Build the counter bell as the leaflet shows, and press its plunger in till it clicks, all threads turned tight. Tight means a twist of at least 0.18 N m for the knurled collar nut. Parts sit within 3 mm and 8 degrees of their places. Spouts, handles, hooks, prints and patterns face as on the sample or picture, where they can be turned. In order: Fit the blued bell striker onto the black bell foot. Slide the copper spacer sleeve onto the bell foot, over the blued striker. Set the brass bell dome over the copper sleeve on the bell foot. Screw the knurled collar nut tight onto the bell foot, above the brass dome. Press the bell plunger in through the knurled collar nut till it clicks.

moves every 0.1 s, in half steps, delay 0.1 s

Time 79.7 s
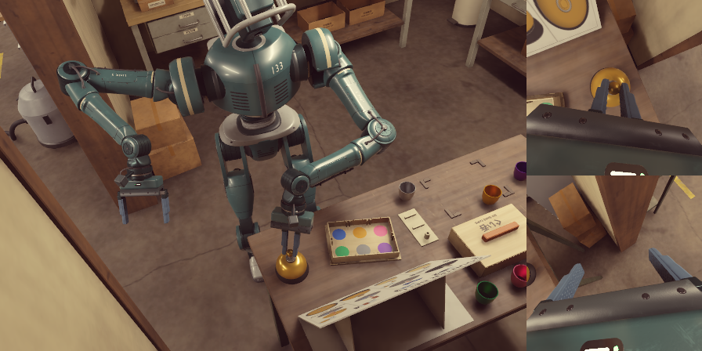C548 R391740427497582443400500505110e343670509 L489764409486587452404500528020e560723478

hold
hold
L500510500
L500520502
L500526502
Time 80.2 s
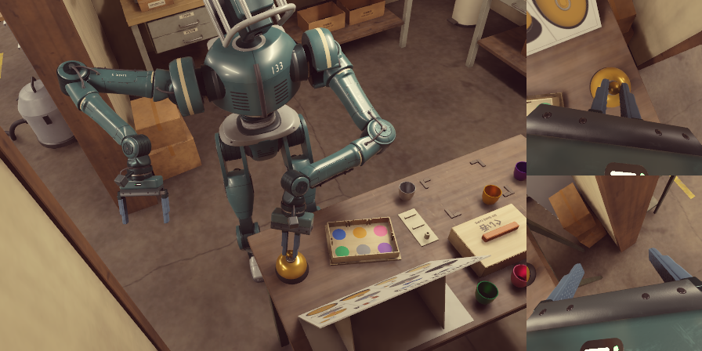C548 R391740427497582443400500505110e343670509 L489766409486587452404500528020e560723478

L500526502
L500536502
L500542502
R499502496500500500500 L501542504
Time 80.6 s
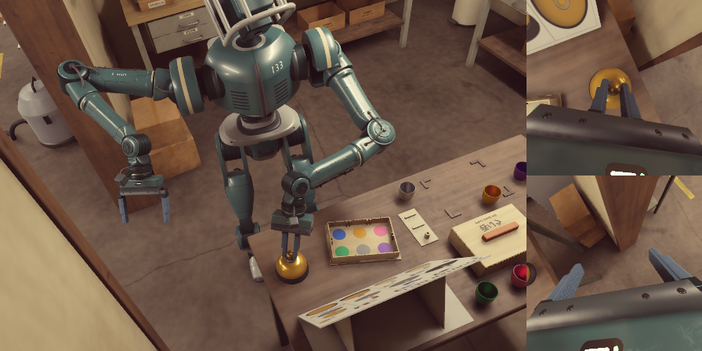C548 R391740427497582443400500505110e343670509 L489767409485585450404500528021e560724478

L501534504
hold
hold
L501518504
L500506502
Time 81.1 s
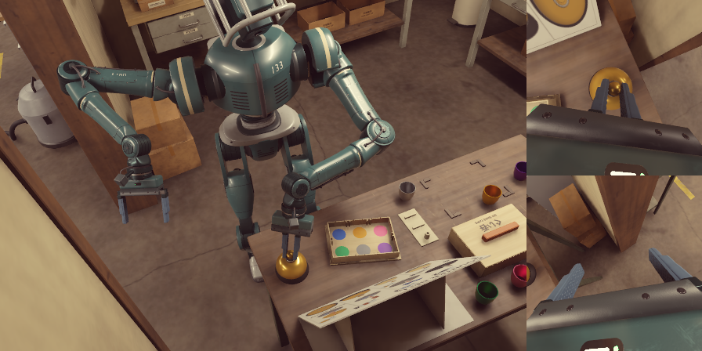C548 R391740427497582443400500505110e343670509 L489768409486585450404500528020e560725479

L500500502
L500496502
L500494502
hold
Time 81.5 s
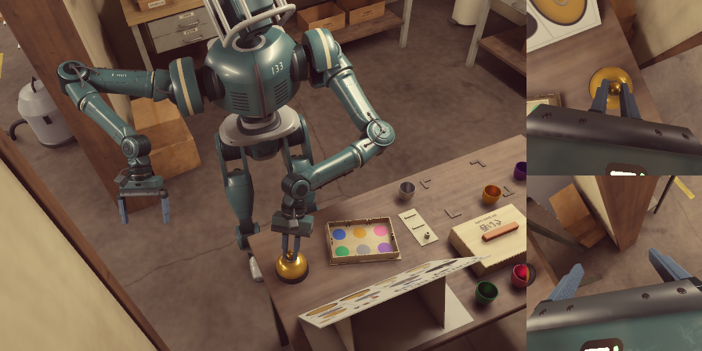C548 R391740427497582443400500505110e343670509 L489768409486586452404500528020e559725478

R500500502
hold
L500494502500500500518
hold
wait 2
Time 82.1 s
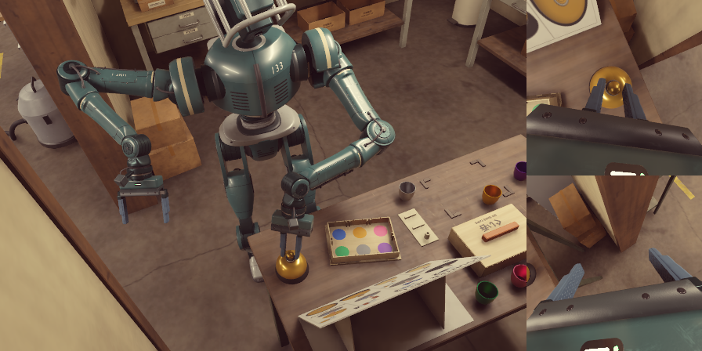C548 R391740427497582443400500505110e343670509 L489767409486587452404500528030e559724478

L500498500
L500482500
L500462502500500500509
L504442514
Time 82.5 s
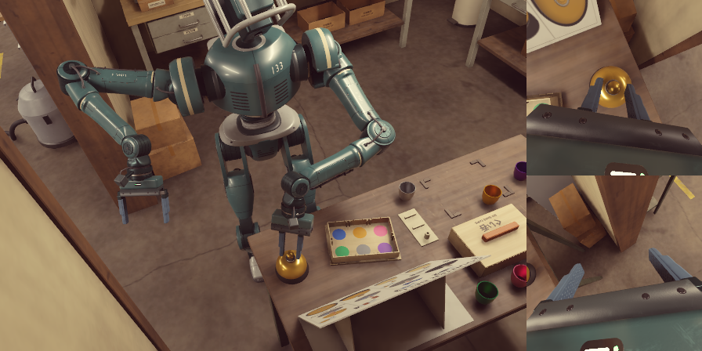C548 R391740427497582443400500505110e343670509 L489766409486587452404500528038e560724478

L509428531500500500520
L514426549e531464503
L515432556500500500515
L514448550
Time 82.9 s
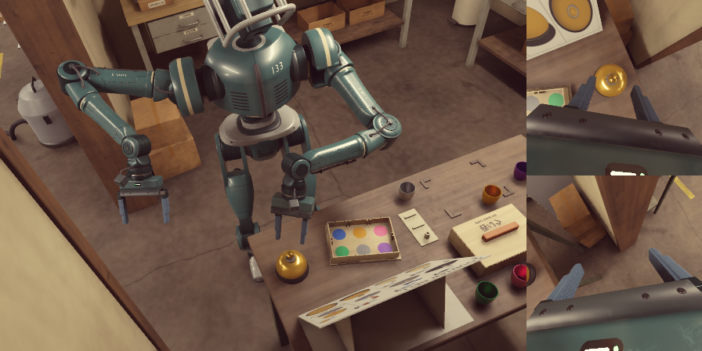C548 R391740427497582443400500505110e343670509 L491752415486586452404500528063e564718478

L509464535
L505482517
hold
hold
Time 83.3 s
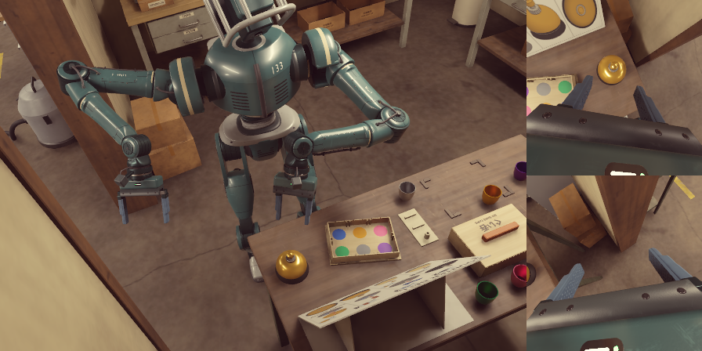C548 R391740427497582443400500505110e343670509 L493743423486586452404500528070e569714479

hold
hold
hold
hold
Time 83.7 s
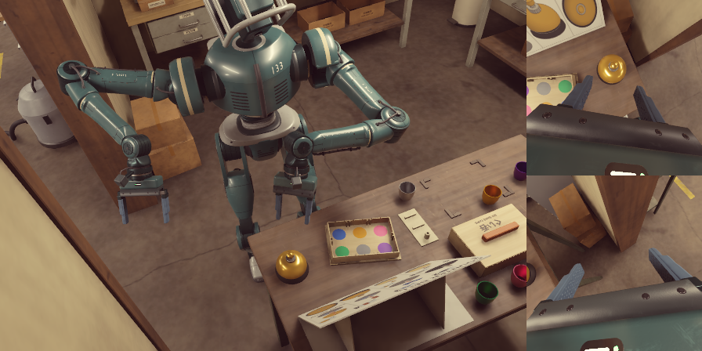C548 R391740427497582443400500505110e343670509 L493743424486587452404500528070e569714479

hold
hold
hold
hold
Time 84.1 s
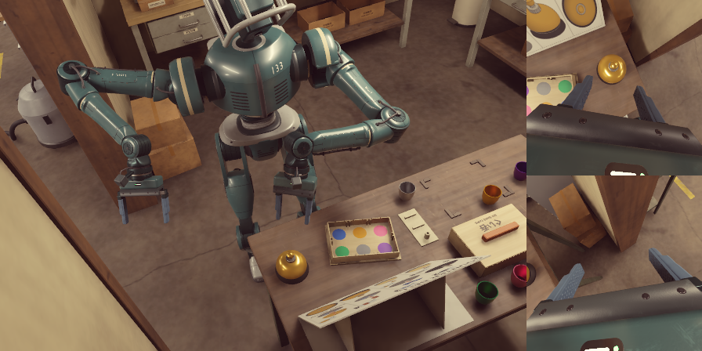C548 R391740427497582443400500505110e343670509 L493744424486587452404500528070e569714479

done
